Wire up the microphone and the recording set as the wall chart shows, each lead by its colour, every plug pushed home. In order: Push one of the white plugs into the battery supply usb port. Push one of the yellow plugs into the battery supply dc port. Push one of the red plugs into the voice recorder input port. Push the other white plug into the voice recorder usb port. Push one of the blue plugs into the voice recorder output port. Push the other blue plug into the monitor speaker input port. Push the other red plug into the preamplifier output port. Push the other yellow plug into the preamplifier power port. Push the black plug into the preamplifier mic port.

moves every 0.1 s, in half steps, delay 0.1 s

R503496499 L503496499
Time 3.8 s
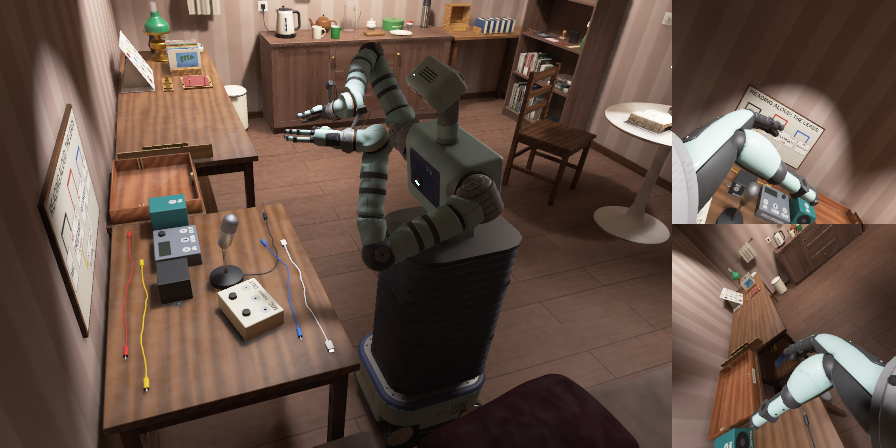C534 R475653642404529500513543589081t513490603i518589604m503590605e533611686 L480628554426514566568514572081t513510603i518411604m503411605e534688502

R504492500e505488494 L505492498
R506480501e521462486 L507480499e506484496
R507464499499500502500e532436476 L509464500499500502500e513468496
R509454500e537422471 L509454500e518456496
R507446499e537420471 L507446499e517450497
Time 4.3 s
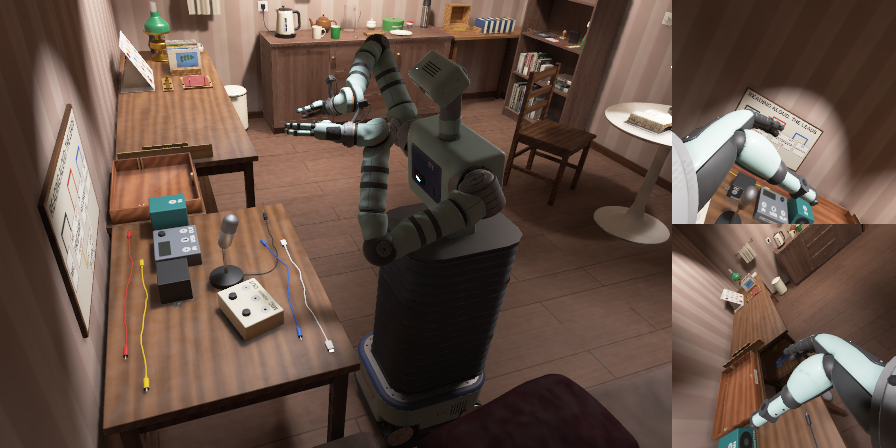C534 R475646643404528500513544589081t513490603i518589604m503590605e540599682 L481621555426514566568515572081t513510603i518411604m503411605e536681502

R505442498e534426472 L504444497e514446498
R503450499e525436477 L501452498e515452496
R500458500e513446484 L501460498e516458495
R500460500e503454490 L500462500e516460495
R503458499e500458496 L500458500e514458498
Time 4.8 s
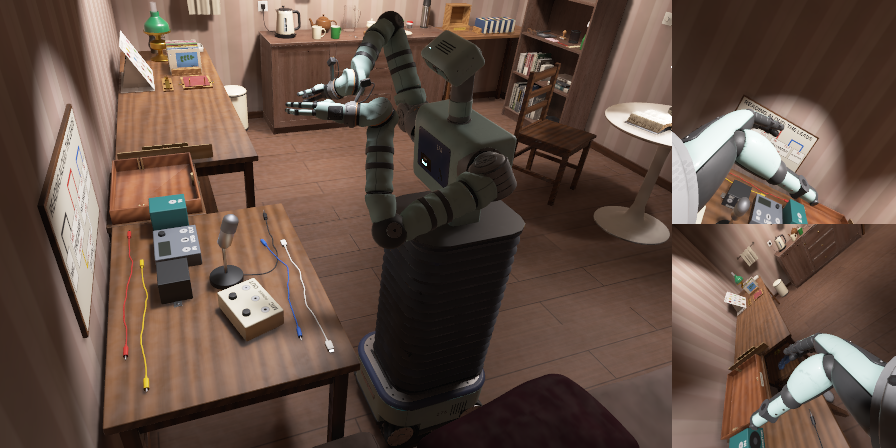C534 R476634643404528500513544589081t513490603i518589604m503590605e546584678 L481609555426514566568515572081t513510603i518411604m503411605e539669502

R503458499e496460498 L503458499e514458498
R503458499e495460497 L504460497e515460496
R503460499e495460497 L503460499e513458496
R501460498e496462498 L501460498e513458497
R501462498e495462497 L501464498e513462497
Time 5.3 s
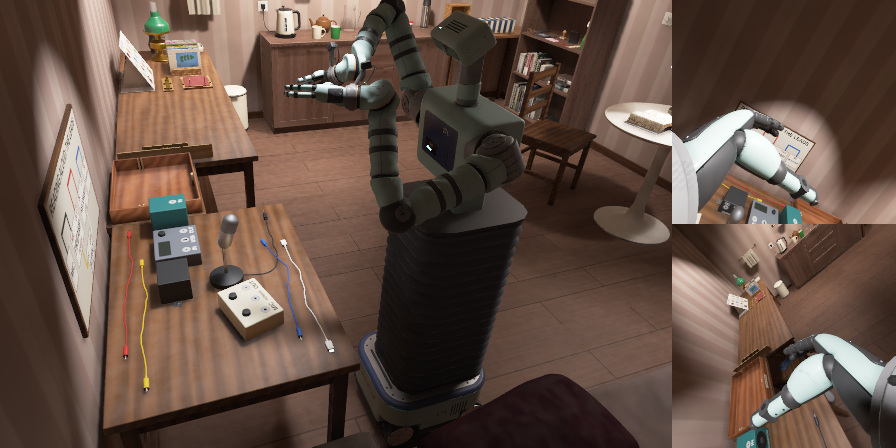C534 R475622643404528500513544589081t513490603i518589604m503590605e546570677 L481597555426514566568515572081t513510603i518411604m503411605e543655501

R501474498e491464496 L501474498e516470495
R501488498e491478496 L501488498501500498500e511484496
Re496496498
R503498499501500498500 L501498498
R503494499
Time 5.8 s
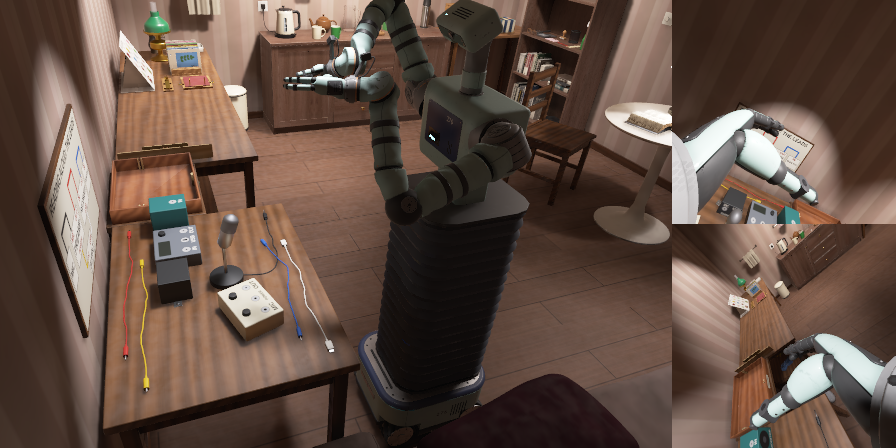C534 R475619642404529500513543589081t513490603i518589604m503590605e545565676 L480595554427514566568514572081t513510603i518411604m503411605e545651501

hold
hold
B502498496
B506493486
B510487475
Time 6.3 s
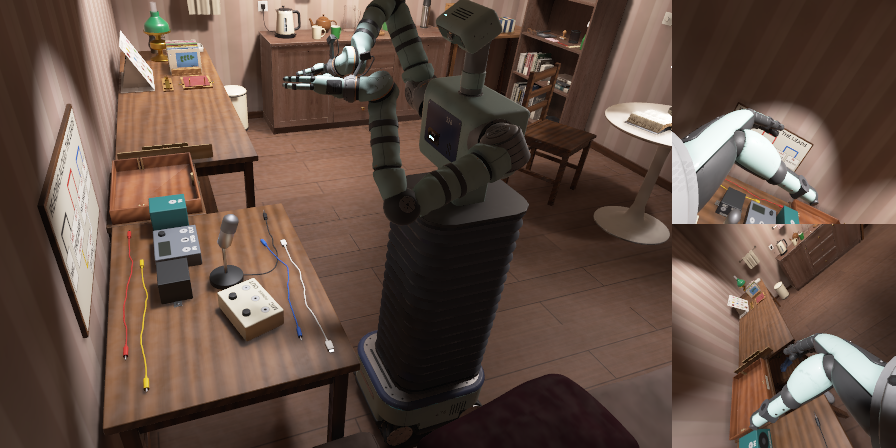C534 R475618644404529501514543589081t513490603i518589604m503590605e545565677 L480594556427514567569514571081t513510603i518411604m503411605e544651501

B514482465
B518476455
B521471445
B524467438
B526464432
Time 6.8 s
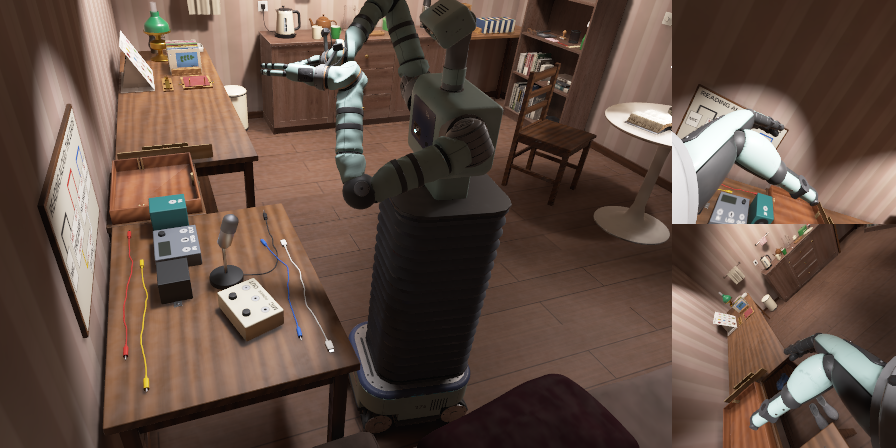C534 R472619673406529517529543585081t513490603i518589604m503590605e547566692 L462595586440514578580513559081t513510603i518411604m503411605e520651519

B527462427
B528460424
B529459424
B529460425
B528461427
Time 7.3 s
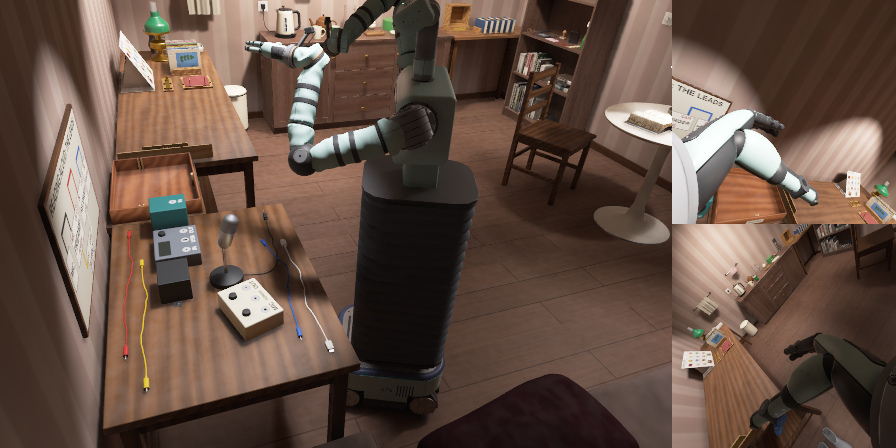C534 R482619728416529546554543572081t513490603i518589604m503590605e560566724 L445595648467514593594514531081t513510603i518411604m503411605e476651570

B526463431
B524467437
B521471444
R504494491502500501500 B518475453
B515480463
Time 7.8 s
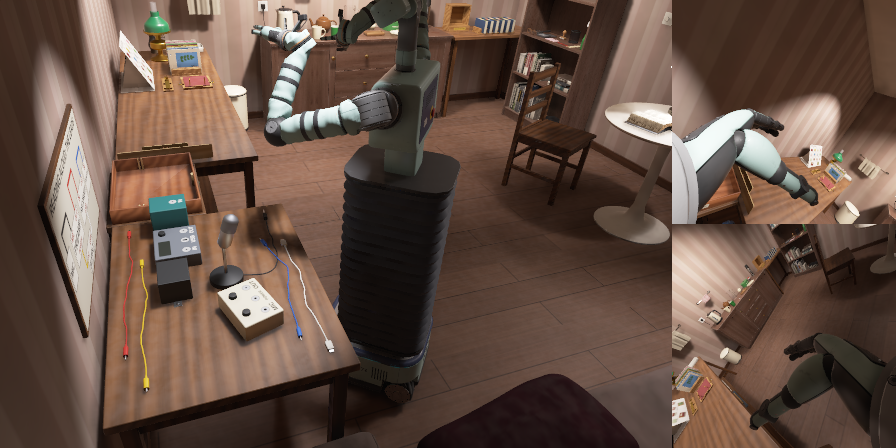C534 R500619765429529564569544558081t513490603i518589604m503590605e575565742 L446595696489514598599514509081t513510603i518411604m503411605e458651612

B511486473
B506492484
hold
hold
hold
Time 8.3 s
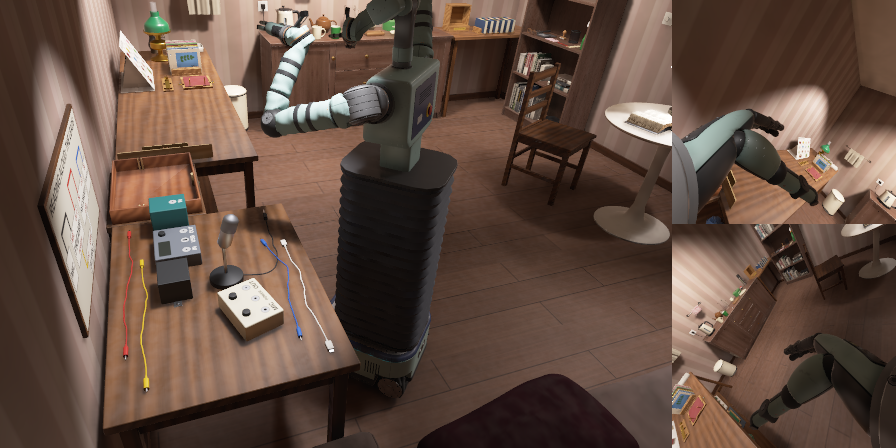C534 R506619772432529568572543554081t513490603i518589604m503590605e579565746 L447595706495514599599514503081t513510603i518411604m503411605e455651622

hold
hold
hold
Lm500502500
Li498500500m500517498
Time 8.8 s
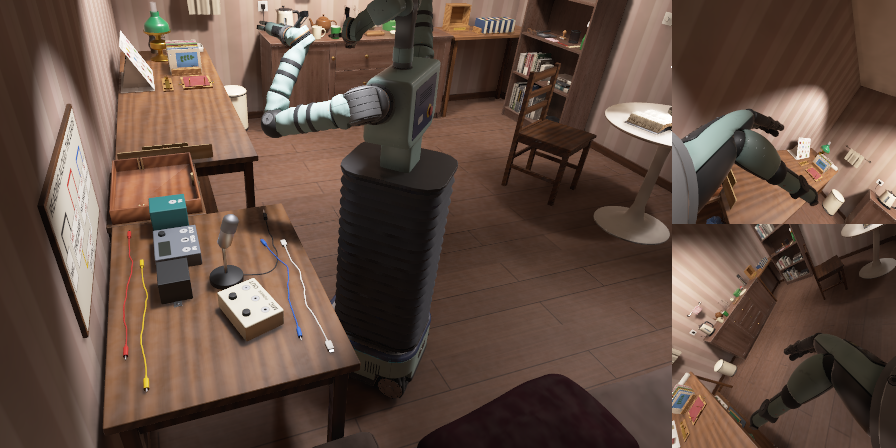C534 R506619772432529568572543554081t513490603i518589604m503590605e579565746 L447595706495514599599514503081t513510603i518411604m503411605e455651622

Li496500500m500540486
Li496500500m501548466
Li497500500m502534461
Lm502514471
Lm501503487
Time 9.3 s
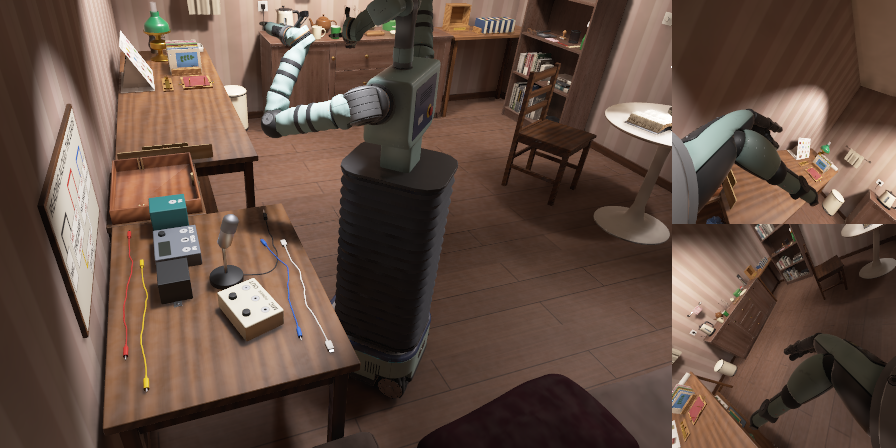C534 R506619772432528568572543554081t513490603i518589604m503590605e579565746 L447595706495514599599514503061t513510603i513411604m505462570e455651622

hold
R502496496
L502496496500500504500
L502490496497498514500
L499484497496496531500
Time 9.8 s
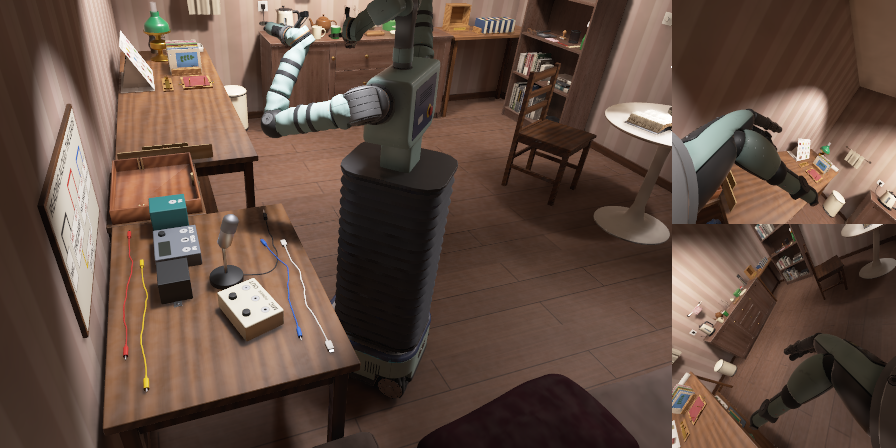C534 R506619772432528568572543554081t513490603i518589604m503590605e579565746 L447594706493515599598519504061t513511603i513411604m505464563e455650621

L498478499492494552500
L502474501486492573500
L507474499480492593500
L513482500473490612500
L521498499462488629500e480452423
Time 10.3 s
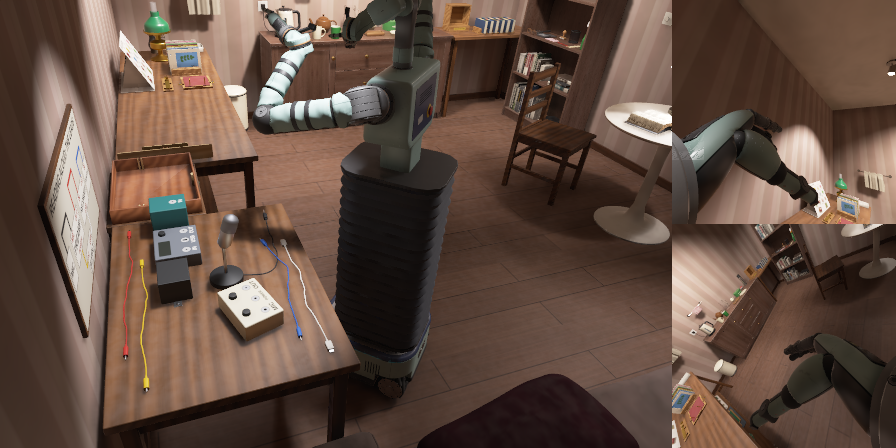C534 R506619772432529568572543554081t513490603i518589604m503590605e579565746 L447589707475518595566575503061t513511603i513411604m505464563e450644612

L525522499453488642500e486448417
L524554496444488651500e491444411
L515588487436488656500e499440408
L496620471429492655500
L478642451424498648500
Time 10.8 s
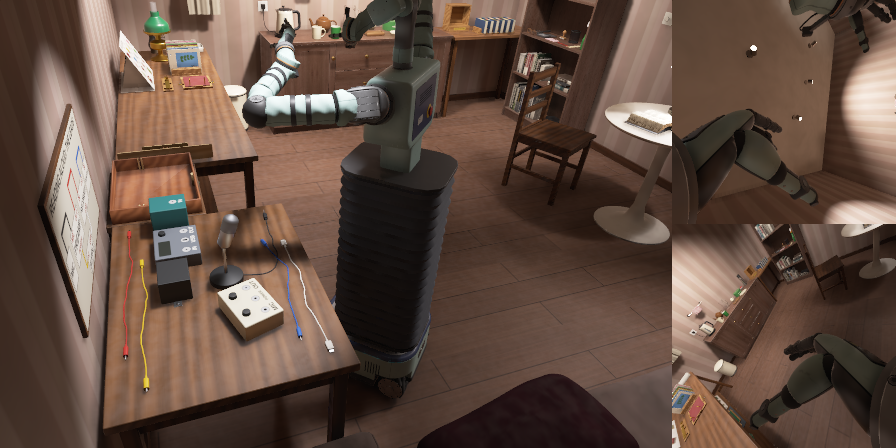C534 R506619772432529568572543554081t513490603i518589604m503590605e579566746 L451604705444503582441569457061t513511603i513411604m505464563e447629590

L459656430419504634500
L445652410419508616500
L438638395422510597500
L440616392429510579500
L450590399440510557500
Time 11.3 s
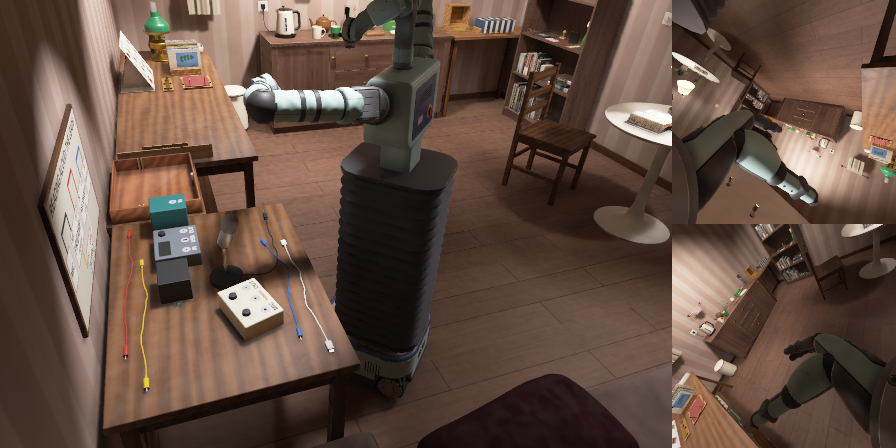C534 R506619771432528568572543554081t513490603i518589604m503590605e579566746 L438644682449500586428444458061t513511603i513411604m505464563e454616566

L464562419453508539500
L477536448469504522500
L491514478485500508500
hold
L502496501
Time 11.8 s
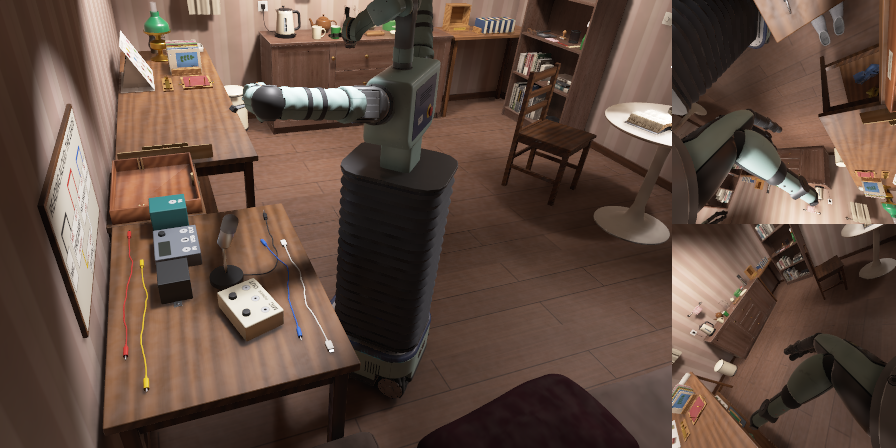C534 R506619771432528568572543554081t513490603i518589604m503590605e579566746 L430657667452513587446418482061t513511603i513411604m505464563e459611559

hold
L503496499
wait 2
L504494500
hold
L504496500
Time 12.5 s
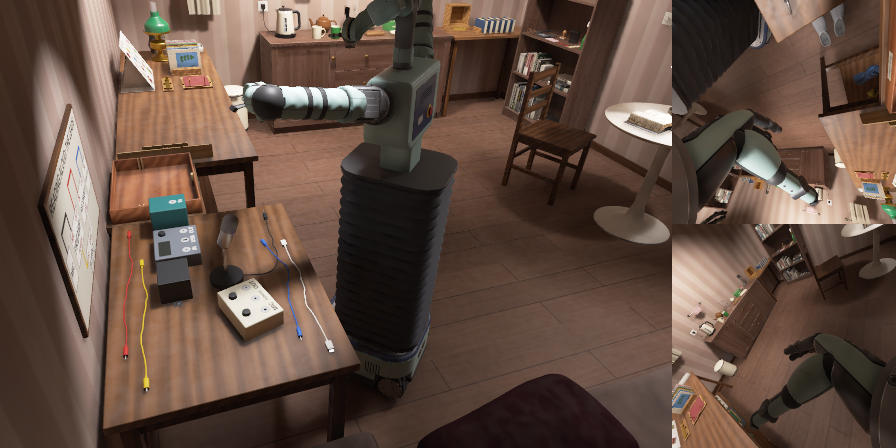C534 R506619771432528568572543554081t513490603i518589604m503590605e579566746 L430657667452513587445418482061t513511603i513411604m505464563e459611559

hold
hold
L504504488495500502500t500497501i500503501
L503512477488500501500t500492501i500508501
L502520461479498501500t500489497i500511496
L504530444471496504500t500489493i500513490
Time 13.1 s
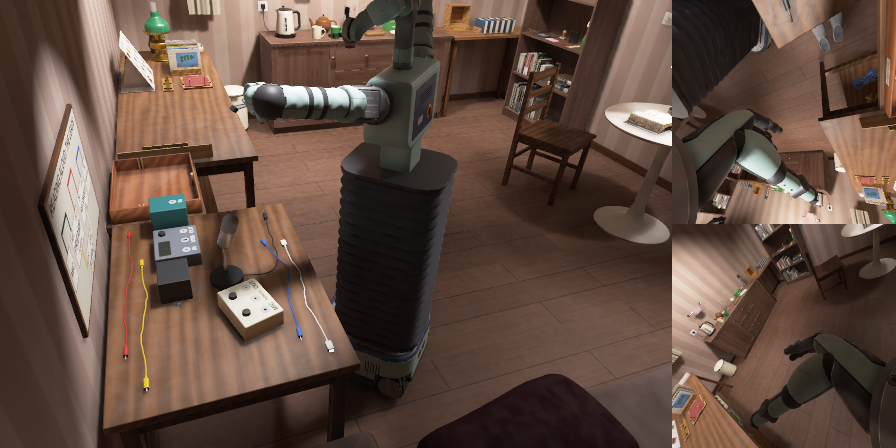C534 R506619772432528568572543554081t513490603i518589604m503590605e579566746 L431658664452517586446417485056t513508604i513415605m505464563e460610558

L503536436467496504500t500489488i500511487
L504538435465496503500t500490489i500510491
L502538434463494502500t501488492i501510495
L502540434462494504500t500494498i500500499
L502540434462496504500t500492498i501507497m500500498
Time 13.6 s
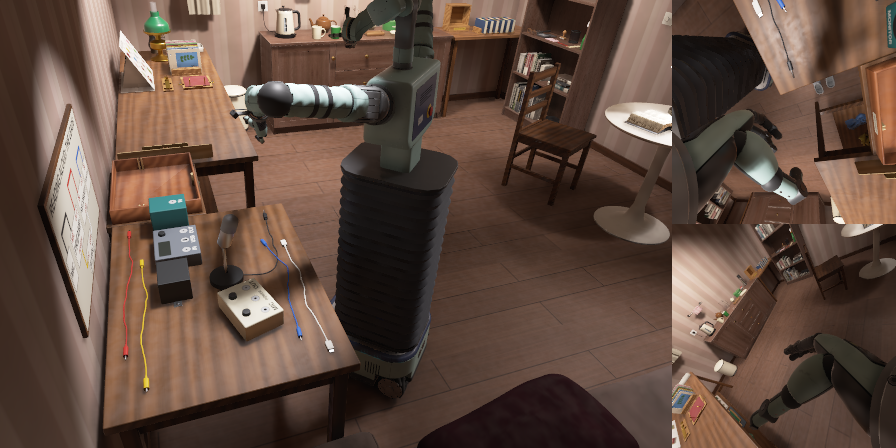C534 R506619771432528568572543554081t513490603i518589604m503590605e579566746 L431670647448540575448415509028t513489592i513434592m505464563e464607553

L502540434462496504500t500496499i500503500m499500500
L502540434463494502500t500493498i501509498m500500499
L502540434463494502500t501487496i502514495m500500498
L504540435462496504500t501501501i500499501m500500501
L504542435462496504500t500504501m500500501
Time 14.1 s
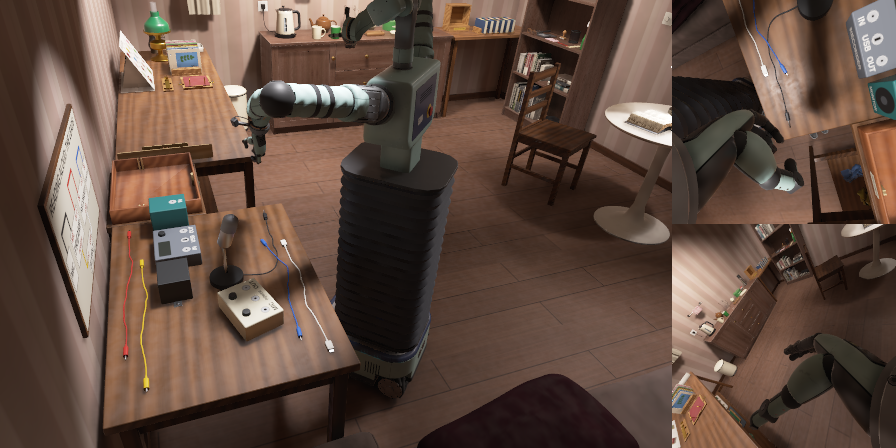C534 R506619771432528568572543554081t513490603i518589604m503590605e579566746 L431682628444561556449421535012t513478589i515444589m505464561e465606552

L504542435464494504500
L504542435464494504500
L501542436462494504500
L501542436462494504500
L504542435462494504500e480508521
